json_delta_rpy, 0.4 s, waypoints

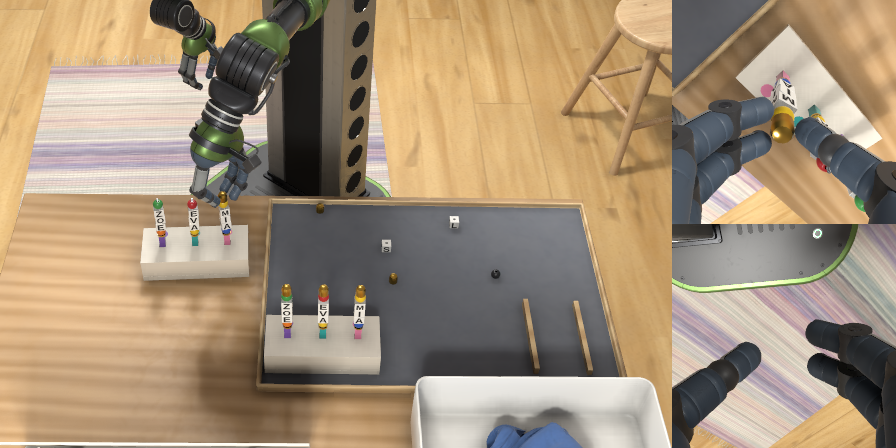R 73 -199 641, 0 -1 -100, 100 0 0, 27, tips 0 -23 145, 12 22 147, -12 22 147. L 566 362 986, -1 -1 -100, 100 -9 -1, 13, tips 0 16 145, 12 -15 146, -12 -15 146. Base. Camera 1330 1181 2102, -54 -42 -73, -63 78 2

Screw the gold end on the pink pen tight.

{"right": {"position": {"x": 0.0, "y": 0.1, "z": 0.1}, "thumb": {"thumb_x": 0.0, "thumb_y": -0.3, "thumb_z": 0.1}, "index": {"index_x": 0.0, "index_y": -0.4, "index_z": 0.4}, "middle": {"middle_x": 0.0, "middle_y": -0.4, "middle_z": 0.4}}, "left": {"position": {"x": 1.3, "y": -1.2, "z": -0.8}, "rotation": {"roll": 0.2, "pitch": -0.6, "yaw": -4.7}, "grip": 0.02, "thumb": {"thumb_x": 0.0, "thumb_y": -5.2, "thumb_z": 0.0}, "index": {"index_x": 0.0, "index_y": 5.8, "index_z": 0.1}, "middle": {"middle_x": 0.0, "middle_y": 5.3, "middle_z": 0.1}}, "base": {"forward": 0.0, "left": 0.1, "turn_left": 0.0}}
